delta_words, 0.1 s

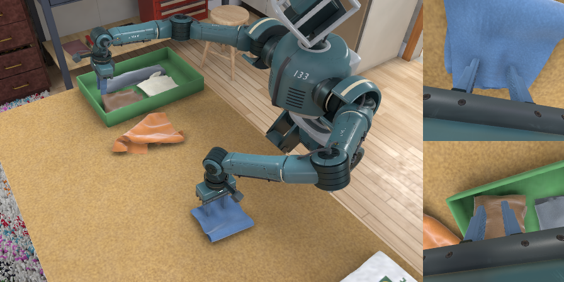R -407 885 1217, -16 99 -6, -51 -3 86, 26. L 19 983 739, 0 100 0, -86 0 -51, 46. Base. Camera 999, 0 69 73, 100 -1 0

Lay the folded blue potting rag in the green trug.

R right 0 L right 5 down 3 away 8 tipaway 0 open 1 B500500500
